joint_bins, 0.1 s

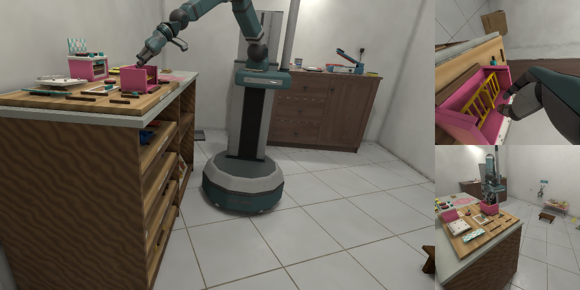R joints 34 36 85 6 -53, 646 -421 914, 8 -63 -77, 100 9 3, 5, tips 14 33 124, 16 61 125, 7 44 67. Torso joints 491. Base. Camera 1548 6 1012, -91 -12 -39, -16 99 6

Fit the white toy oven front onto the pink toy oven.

128 126 126 131 128 18 128 128 128 128 128 128 128 128 128 128 128 128 128
